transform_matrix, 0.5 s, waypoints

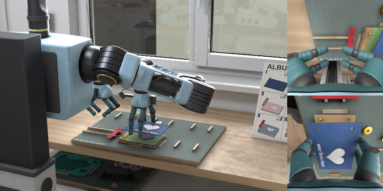R 363 -199 874, 0 0 -100, 100 2 0, 107, tips 19 -62 131, 19 62 132, -19 62 132, -19 -62 132. L 362 -30 887, 1 0 -100, 0 -100 0, 27, tips 19 21 109, 19 -22 109, -19 -22 109, -19 22 109. Base. Camera -1130 -886 1513, 87 40 -30, 41 -91 -1
right matrix: -0.015 1.000 0.005 0.363 1.000 0.015 0.002 -0.199 0.002 0.005 -1.000 0.874; gripper: 0.107; thumb: 0.019 -0.062 0.131; index: 0.019 0.062 0.132; middle: -0.019 0.062 0.132; ring: -0.019 -0.062 0.132
left matrix: 1.000 -0.002 0.007 0.362 -0.002 -1.000 -0.003 -0.030 0.007 0.003 -1.000 0.887; gripper: 0.027; thumb: 0.019 0.021 0.109; index: 0.019 -0.022 0.109; middle: -0.019 -0.022 0.109; ring: -0.019 0.022 0.109
base: 0.000 0.000 0.000

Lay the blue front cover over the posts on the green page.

right matrix: -0.017 1.000 0.007 0.363 1.000 0.017 0.008 -0.183 0.008 0.007 -1.000 0.858; gripper: 0.093; thumb: 0.019 -0.057 0.133; index: 0.019 0.054 0.134; middle: -0.019 0.053 0.135; ring: -0.019 -0.054 0.134
left matrix: 1.000 -0.001 -0.001 0.361 -0.001 -1.000 0.001 -0.026 -0.001 -0.001 -1.000 0.878; ring: -0.019 0.021 0.109
